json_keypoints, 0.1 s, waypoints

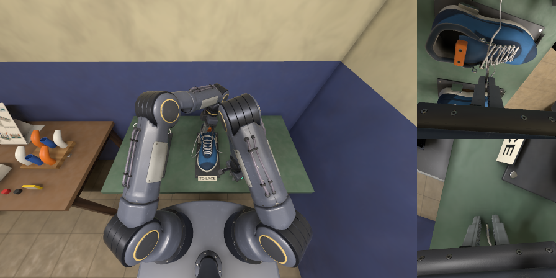R 347 -142 14, 0 0 -100, 89 45 0, 20. L 528 20 218, -14 29 -95, -98 -21 8, 4. Base. Head 0 54. Camera 47 -1 803, 59 0 -81, 0 -100 0
{"right": {"points": [347.0, -141.6, 133.6, 329.2, -150.9, 13.6, 364.5, -133.1, 13.5]}, "left": {"points": [543.7, -15.1, 332.1, 515.8, 17.1, 219.3, 539.3, 22.1, 217.5]}, "base": [0.0, 0.0, 0.000], "head": [0.000, 0.942]}

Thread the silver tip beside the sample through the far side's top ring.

{"right": {"points": [346.2, -140.7, 134.5, 328.7, -150.0, 14.5, 364.0, -131.8, 14.5]}, "left": {"points": [560.2, -41.0, 297.5, 530.3, -2.6, 187.3, 549.6, 2.5, 185.7]}, "base": [-0.4, 0.0, 0.000], "head": [-0.006, 0.942]}
